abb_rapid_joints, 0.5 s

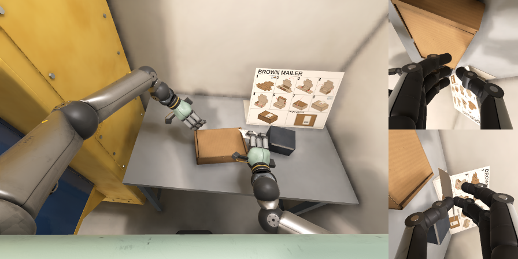R joints -6 42 -54 120 60 -29 24, 506 -238 1038, 95 -9 -30, 28 -14 95, 0, tips 0 -8 143, 23 22 146, 0 6 145, -23 21 146. L joints 66 14 -75 47 -65 17 -47, 622 -24 1004, -9 -67 -74, 95 16 -26, 7, tips 0 13 145, 23 -12 147, 0 -12 147, -23 -12 147. Torso joints 926. Base. Head 0 54. Camera 128 -1 1643, 58 0 -81, 0 -100 0
T_ROB_R: MoveAbsJ [-5.8,42.4,-54.4,119.9,60.2,-29.4,24.3], vmax, fine, tool0;
T_ROB_R: g_MoveTo 0.0;
T_ROB_R: Set_thumb [0.0,-7.6,142.9];
T_ROB_R: Set_index [23.0,21.6,146.2];
T_ROB_R: Set_middle [0.0,5.9,145.4];
T_ROB_R: Set_ring [-23.0,21.5,146.4];
T_ROB_L: MoveAbsJ [65.8,13.8,-75.3,47.0,-64.8,17.5,-47.4], vmax, fine, tool0;
T_ROB_L: g_MoveTo 7.2;
T_ROB_L: Set_thumb [0.0,13.2,144.8];
T_ROB_L: Set_index [23.0,-11.7,146.6];
T_ROB_L: Set_middle [0.0,-11.8,146.7];
T_ROB_L: Set_ring [-23.0,-11.7,146.5];
Set_torso [926.4];
Set_base [0.0,0.0,0.0];
Set_head [-0.1,54.4];

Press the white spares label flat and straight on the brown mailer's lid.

T_ROB_R: MoveAbsJ [2.6,33.9,-59.3,112.1,53.2,-26.7,16.7], vmax, fine, tool0;
T_ROB_R: Set_thumb [0.0,-1.6,140.1];
T_ROB_R: Set_index [23.0,21.4,146.3];
T_ROB_R: Set_middle [0.0,-6.3,138.7];
T_ROB_R: Set_ring [-23.0,21.4,146.4];
T_ROB_L: MoveAbsJ [65.8,14.0,-75.2,47.3,-64.8,17.3,-47.3], vmax, fine, tool0;
T_ROB_L: g_MoveTo 7.9;
T_ROB_L: Set_thumb [0.0,13.6,145.0];
T_ROB_L: Set_index [23.0,-11.6,146.3];
T_ROB_L: Set_middle [0.0,-11.5,146.4];
T_ROB_L: Set_ring [-23.0,-11.5,146.8];
Set_base [0.0,0.1,0.0];
Set_head [-0.2,54.4];
